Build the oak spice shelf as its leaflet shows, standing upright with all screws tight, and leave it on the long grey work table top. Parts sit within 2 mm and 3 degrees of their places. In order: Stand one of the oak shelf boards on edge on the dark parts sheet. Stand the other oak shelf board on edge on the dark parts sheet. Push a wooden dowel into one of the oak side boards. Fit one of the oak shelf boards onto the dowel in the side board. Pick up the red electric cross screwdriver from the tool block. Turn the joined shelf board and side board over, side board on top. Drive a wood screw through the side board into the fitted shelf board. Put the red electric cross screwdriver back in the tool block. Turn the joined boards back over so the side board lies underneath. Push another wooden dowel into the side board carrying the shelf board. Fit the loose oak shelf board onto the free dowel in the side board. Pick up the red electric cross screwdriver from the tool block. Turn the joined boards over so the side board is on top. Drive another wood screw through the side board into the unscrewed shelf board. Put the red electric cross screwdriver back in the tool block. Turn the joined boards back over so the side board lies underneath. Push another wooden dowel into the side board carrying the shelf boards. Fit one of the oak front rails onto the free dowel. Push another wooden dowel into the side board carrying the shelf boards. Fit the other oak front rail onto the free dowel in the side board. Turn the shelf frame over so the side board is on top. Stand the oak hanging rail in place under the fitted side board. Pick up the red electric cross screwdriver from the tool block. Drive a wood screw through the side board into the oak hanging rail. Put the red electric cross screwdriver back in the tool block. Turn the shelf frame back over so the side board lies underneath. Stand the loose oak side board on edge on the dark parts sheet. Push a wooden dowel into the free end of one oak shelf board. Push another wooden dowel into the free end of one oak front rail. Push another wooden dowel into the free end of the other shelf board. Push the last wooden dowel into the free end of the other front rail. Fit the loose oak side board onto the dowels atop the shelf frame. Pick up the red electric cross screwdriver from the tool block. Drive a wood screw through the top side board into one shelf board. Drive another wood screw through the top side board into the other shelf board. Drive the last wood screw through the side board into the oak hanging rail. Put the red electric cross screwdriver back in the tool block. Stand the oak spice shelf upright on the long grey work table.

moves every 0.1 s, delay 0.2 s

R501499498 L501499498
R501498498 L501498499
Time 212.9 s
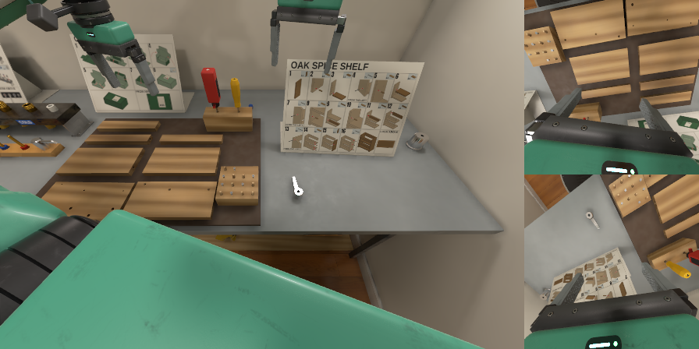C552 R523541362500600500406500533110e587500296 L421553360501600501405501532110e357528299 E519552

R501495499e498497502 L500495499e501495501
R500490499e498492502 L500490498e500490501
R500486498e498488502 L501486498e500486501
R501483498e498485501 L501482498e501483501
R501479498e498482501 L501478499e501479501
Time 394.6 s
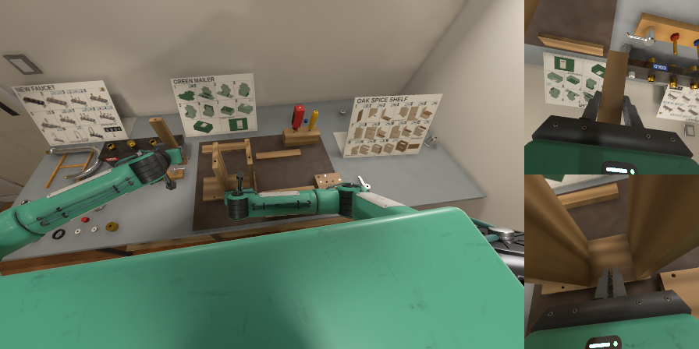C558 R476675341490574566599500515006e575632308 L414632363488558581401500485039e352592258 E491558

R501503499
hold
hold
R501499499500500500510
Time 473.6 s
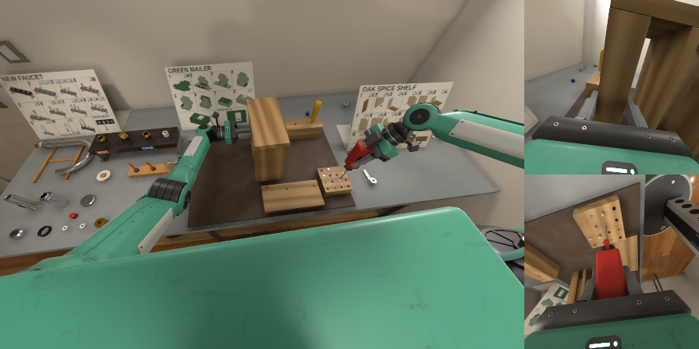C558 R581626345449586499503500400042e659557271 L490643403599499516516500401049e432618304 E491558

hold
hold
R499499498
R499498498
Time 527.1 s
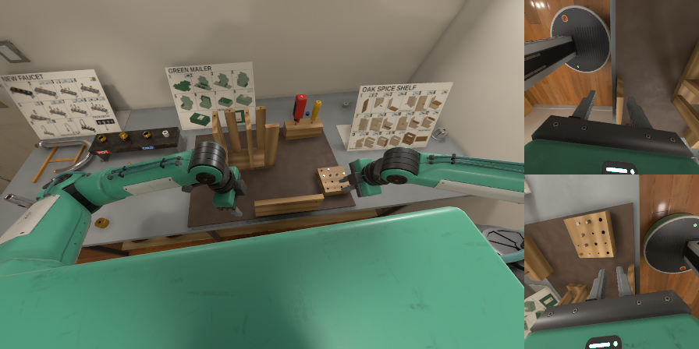C558 R575640328481594528520531407019e660556268 L485630304522597497513500599060e384600298 E491558

R516504509517468483500 L519502503507539501500
R516504509516469481500 L519501504507538502500
R517505509516470480500 L519501504507538502500
R517505510516471479500 L519501503506539502500
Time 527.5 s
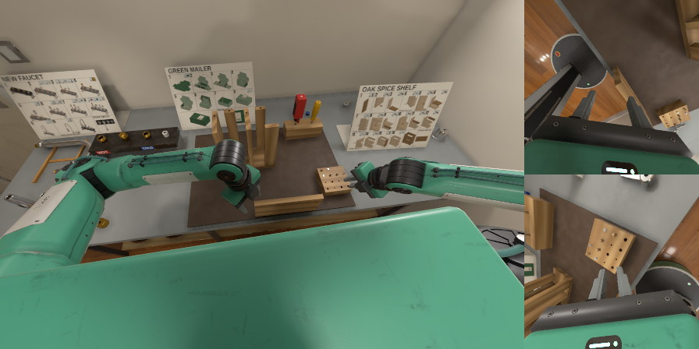C558 R582642332485589543567541438019e661553263 L493631306518598496565491576060e393596307 E491558

R516504509515471478500 L519501503505539502500
R514505508515472477500 L519501504505538501500
R511507506514474478500 L519501504505538501500
R505509503510482484500 L519501503505539502500
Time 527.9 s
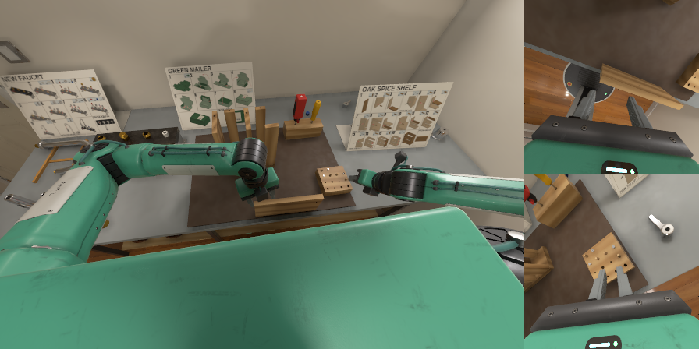C558 R590645337489582557595525483019e661551261 L502632308512599497596489527060e403590315 E491558

R501509500506490491500 L519501504504539502500
R500508499 L519502504504539502500
R499505499 L519501504504539502500
L519501503503539502500
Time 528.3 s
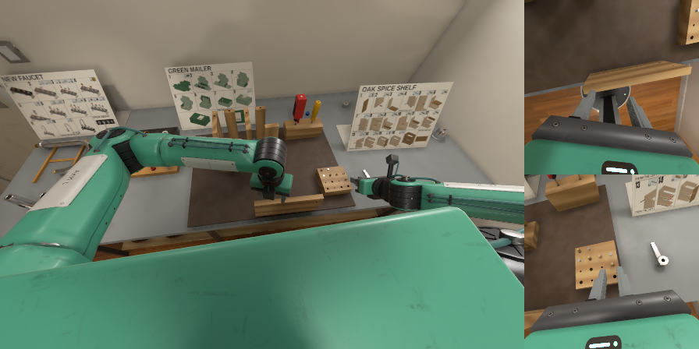C558 R593649339491575566599501513019e661552262 L510633310508600498595492470060e414584320 E491558

L519501503502539502500
L519501503501539502500
L521501504501538502500
L525501505501534502500
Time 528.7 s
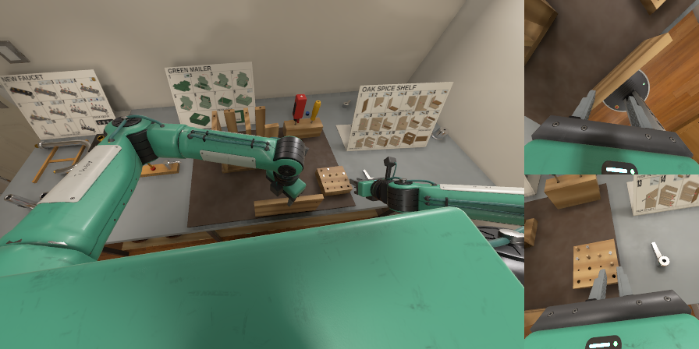C558 R593650339491574566599500514019e660553263 L519634312503600499563497423060e425578324 E491558

L527503505501528502500
L522509504501517501500
L513515502
L505515500
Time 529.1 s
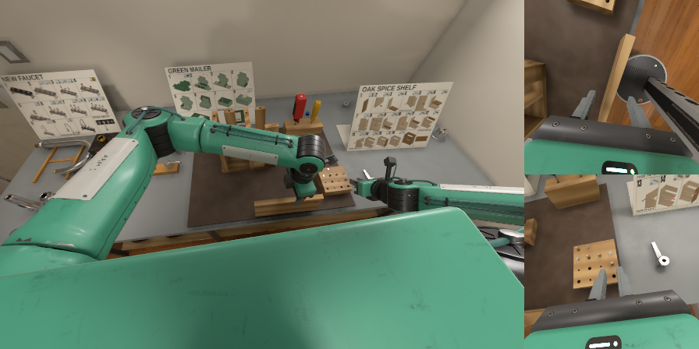C558 R593650339491574566599500513019e660553263 L530635315500600500518500402060e438574326 E491558

L500511499
L499505499
R500499499 L499501499
hold
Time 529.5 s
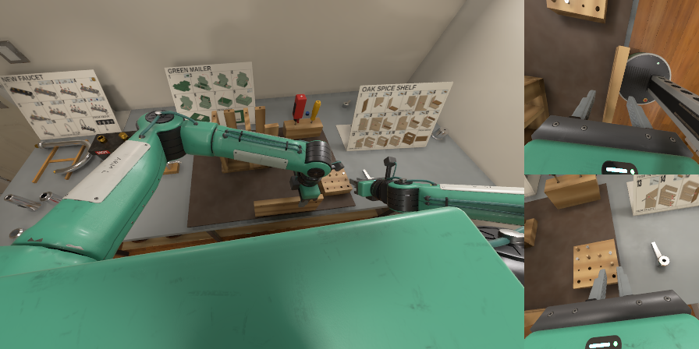C558 R592650339491575566599500513019e660553263 L533641315500600500513500401060e442577325 E491558

hold
R498501503 L499501498
R497504507 L499503498
R497508513 L499507498500501500500
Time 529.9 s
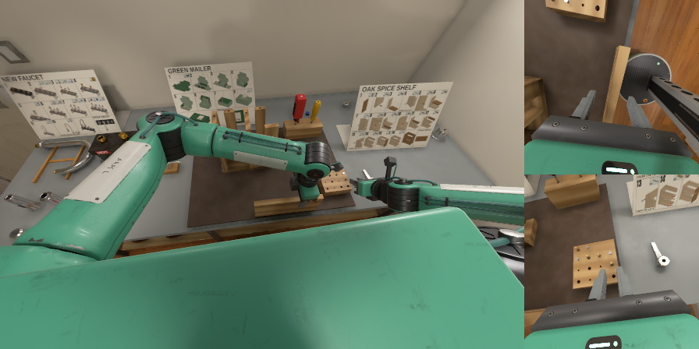C558 R593650339491574566599501513019e660553263 L533641316500600500513500401060e441577325 E491558

R497511517 L500512497
R497512516 L500519497
R497512513 L500524498
R497511508 L499526498
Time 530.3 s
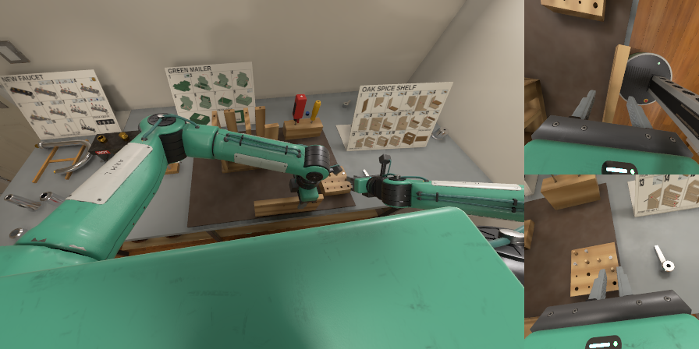C558 R592654344491574566599501513019e659558267 L533645315500600500512500401060e442579325 E491558

R498510503 L499526498
R499508499 L499520498
R500505498500500499480 L499512498
L499506499
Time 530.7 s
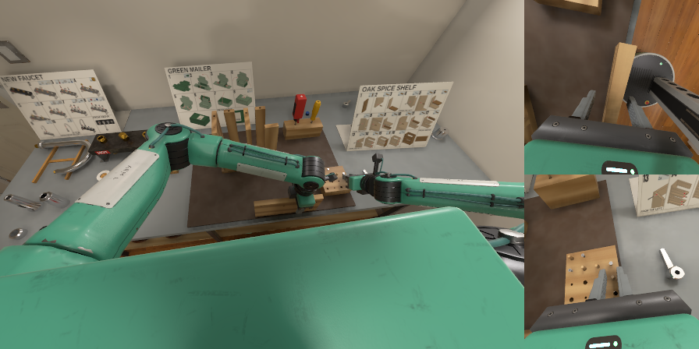C558 R591659348491574566599501513019e658563271 L534656315499600500513500401060e443585323 E491558

R499500499 L499503499
hold
hold
L499499499500500499460
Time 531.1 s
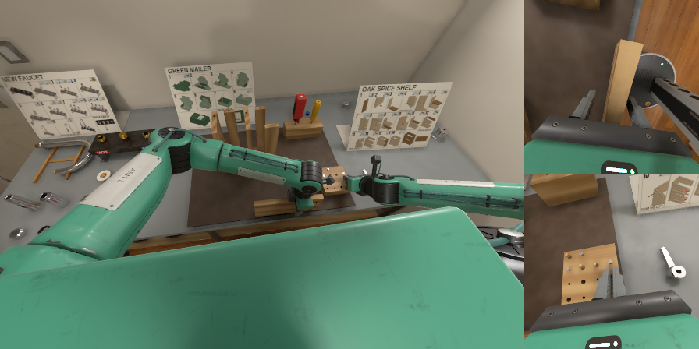C558 R591661348491575566599500513006e658564272 L533660315500600500513500401060e443587322 E491558

L499499499500500499460
L499499499500500500460
L500499499500500500470
hold
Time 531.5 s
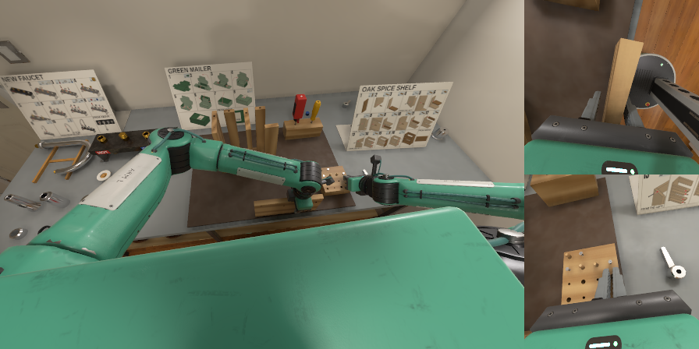C558 R591661348491575566599500513006e658564272 L533660315500600500513500401030e442587322 E491558

hold
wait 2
L499488499
L498477499
L488467498
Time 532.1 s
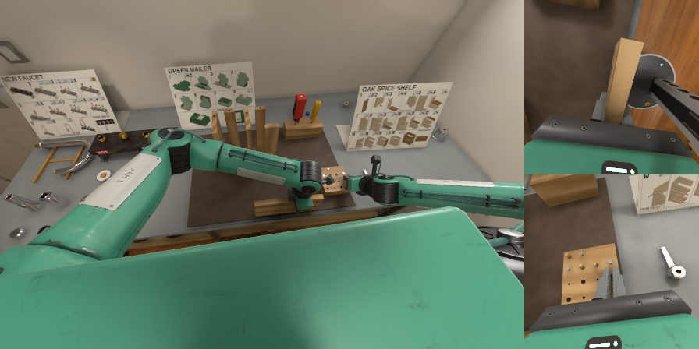C558 R591661348491575566599499513006e658564272 L534660315500600500513500401018e443587322 E491558

L476464496
L460471494500499501500
L447481493501497501500
L444487493505490500500
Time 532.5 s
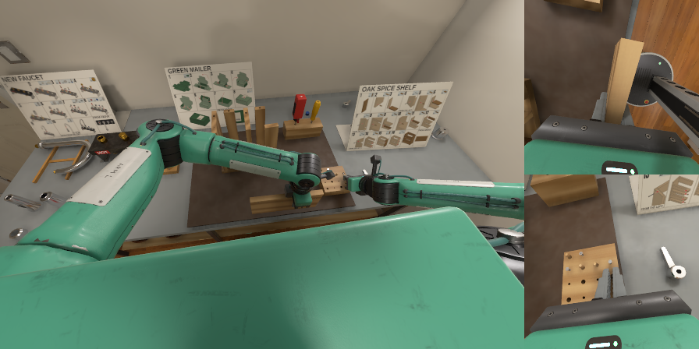C558 R591661348491575566599500513006e658564272 L529648314501600500513500401018e437581324 E491558

L446488494509482500500
L451489496513475500500
L454490499515469499500e464500490
L456492505517466496500e464505487
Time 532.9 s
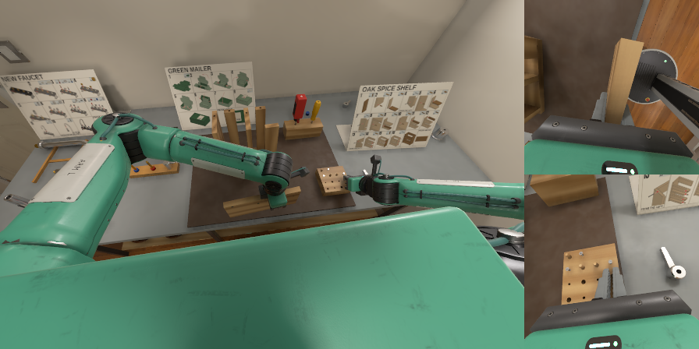C558 R591661348492575566599499513006e658564272 L507642311501600508527507404018e416576323 E491558

L456493511518466494500e463505485
L456493515518468492500e460507481
L457493517518469489500
L457494518518470486500
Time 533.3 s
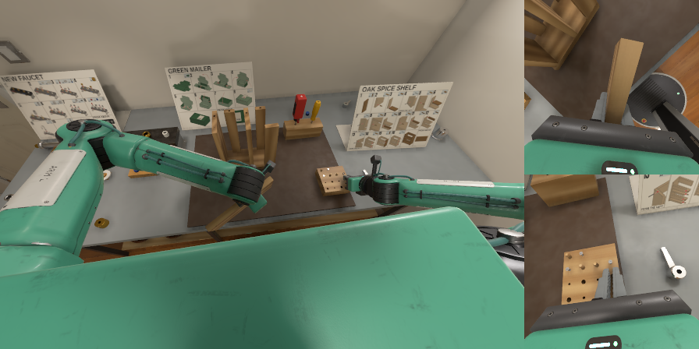C558 R591661348491574566599500513006e658564272 L488639314498595531568524431018e400577317 E491558

L457494519518470484500
L457493518518471483500
L457493518519473483500
L457493518519474481500
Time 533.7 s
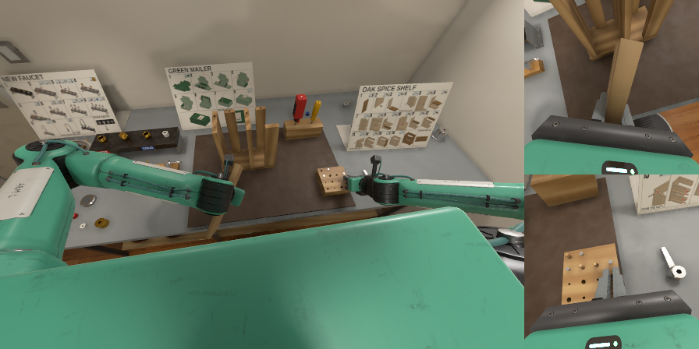C558 R591661348491575566599500513006e658564272 L471637322497584554595519475018e381582305 E491558

L458493517519475479500
L458492517519477477500
L457492517519479476500
L457492517519481474500
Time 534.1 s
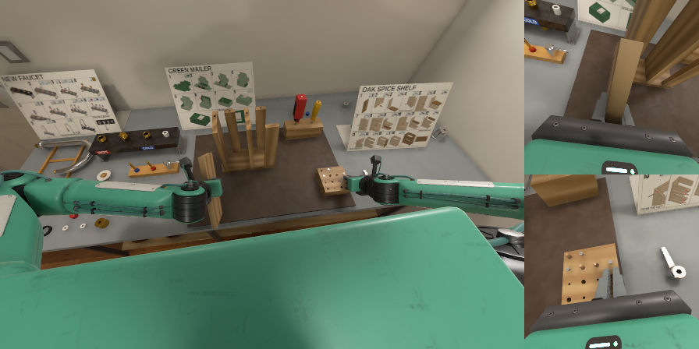C558 R592661348491575566599500513006e659564272 L453634330494568573598491517018e364587286 E491558

L458492517520483473500
L458492517520484472500
L458492517520486472500
L458492517520489471500e486492465
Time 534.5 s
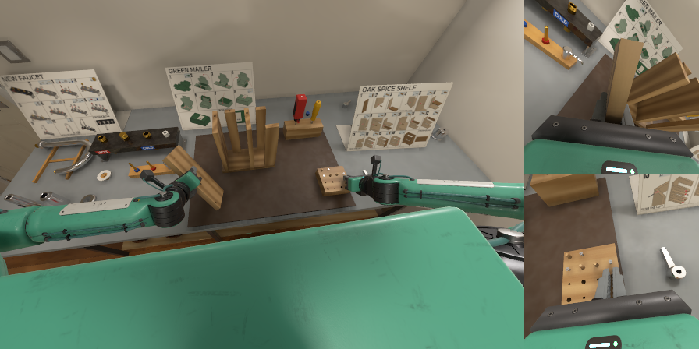C558 R592661349491575566599499513006e659564272 L435631338492547588578449535018e352587265 E491558

L457491517521490470500e489492471
L457491517521492469500
L458492516520493469500
L455492516518494474500
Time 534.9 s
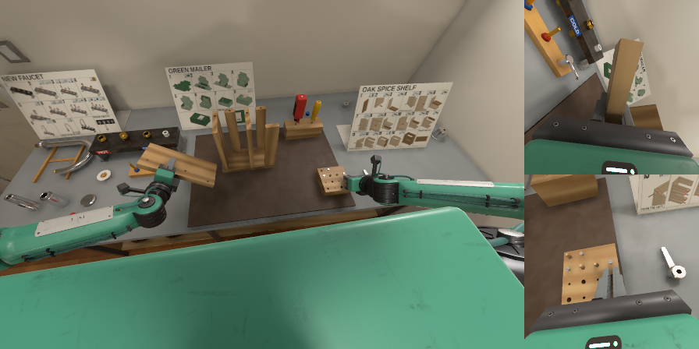C558 R592661349491575566599499513006e659564272 L417628346490523597542413525018e346585249 E491558

L455492517514496480500
L461492519508498488500
L471492520
L482492517
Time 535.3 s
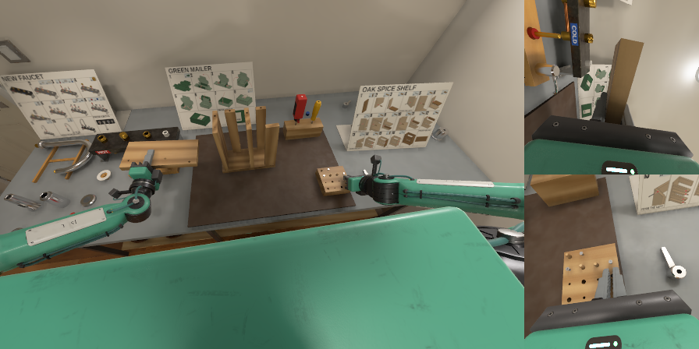C558 R592661349491575566599499513006e659564272 L398625354487502599504400502018e344584242 E491558

L490494511
L496496505
Le500498504
hold
